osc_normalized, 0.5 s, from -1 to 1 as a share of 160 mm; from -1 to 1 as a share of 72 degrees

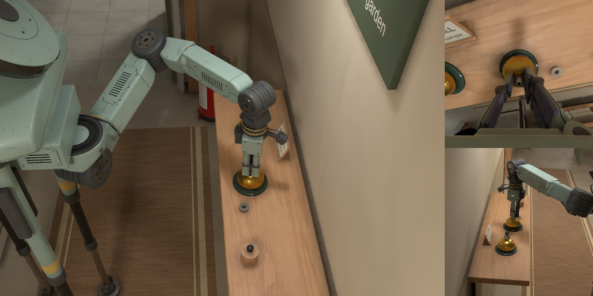R 658 34 69, 0 0 -100, -24 -97 0, 20. Camera 522 -790 1049, 5 67 -74, 100 -6 1

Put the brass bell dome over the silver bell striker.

[0.001, -0.001, -0.004, 0.000, 0.000, 0.000, 0.16]
